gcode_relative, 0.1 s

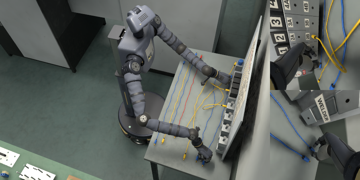R 639 -541 24, -1 -43 -90, 100 -3 0, 7, tips 15 32 124, 16 63 125, 7 44 66, -9 40 59, -22 40 54. L 674 114 46, 33 63 -70, -89 46 0, 11, tips 15 -29 124, 15 -66 126, 6 -43 74, -10 -40 66, -21 -39 60. Base. Camera 582 -1163 1689, -27 50 -82, 94 34 -11

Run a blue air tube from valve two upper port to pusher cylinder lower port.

T1 G91 G1 X0.0 Y0.4 Z4.2 A-2.7 B0.2 C0.0 S9.7
T1 M100 (thumb) -0.1 -1.1 0.0
T1 M100 (index) -0.8 1.2 0.0
T1 M100 (middle) 0.0 -1.0 3.0
T1 M100 (little) 0.0 0.0 2.0
T2 G91 G1 X0.0 Y0.0 Z0.0 A0.0 B0.0 C0.0 S10.8
